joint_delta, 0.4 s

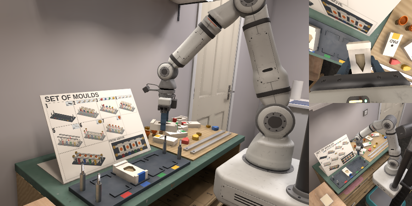R joints -16 13 126 0 41 -14, 442 112 1020, 0 0 -100, 51 -86 0, 58. Torso joints 545. Base. Camera -123 848 1286, 64 -75 -18, -75 -66 6

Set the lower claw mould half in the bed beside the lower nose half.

R338562503502436883494 B500500500
